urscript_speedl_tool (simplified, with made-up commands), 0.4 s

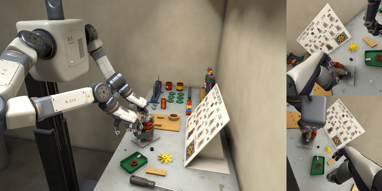R -70 461 682, -3 100 -2, 96 3 28, 54, tips 15 12 124, 24 82 126, 6 81 126, -10 40 66, -21 39 59. L -25 494 864, 1 100 7, -99 0 11, 8, tips 18 -31 106, 18 -64 108, 6 -44 74, -9 -40 66, -21 -39 59. Base. Camera 644, 0 39 92, 100 1 0

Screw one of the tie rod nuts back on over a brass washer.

right: speedl(in_tool([0.000, 0.000, 0.000, 0.00, 0.00, 0.00]), a=5)
right: rq_move(111)
right: set_thumb([0.000, 0.000, 0.000])
right: set_index([0.000, 0.000, 0.000])
right: set_middle([0.000, 0.000, 0.000])
right: set_ring([0.000, 0.000, 0.000])
right: set_little([0.000, 0.000, 0.000])
left: speedl(in_tool([0.000, 0.001, 0.026, 0.00, 0.00, 0.00]), a=5)
left: rq_move(237)
left: set_thumb([0.000, -0.003, 0.000])
left: set_index([0.000, 0.000, 0.000])
left: set_middle([0.000, 0.000, 0.000])
left: set_ring([0.000, 0.000, 0.000])
left: set_little([0.000, 0.000, 0.000])
set_base([0.000, 0.000, 0.000])
